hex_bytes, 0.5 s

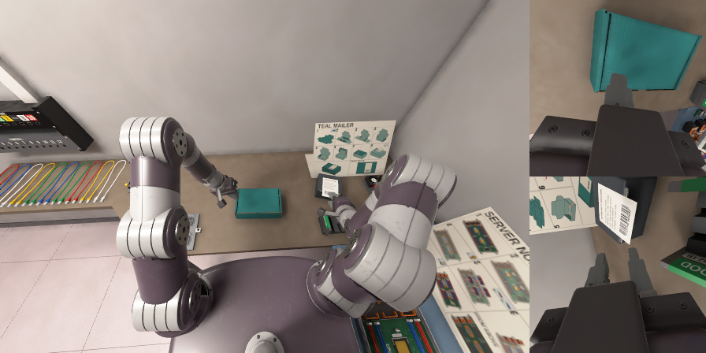R 291 664 396, 0 58 82, 12 81 -57, 30. L -129 670 414, 34 93 16, 94 -34 1, 0. Base. Head -5 52. Camera 1654, 0 79 62, 100 0 0

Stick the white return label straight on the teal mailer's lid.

8F59418959B7773AA2AF67FF805800807805801FFF800800800800800
